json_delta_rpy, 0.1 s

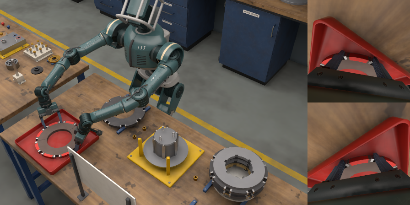R 651 -186 19, 12 32 -94, -93 36 0, 86. L 645 54 19, 14 -30 -94, 91 41 1, 84. Base. Camera 1312 1238 1490, -54 -50 -68, -66 75 -3

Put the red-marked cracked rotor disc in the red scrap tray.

{"right": {"grip": 0.90}, "left": {"grip": 0.90}}
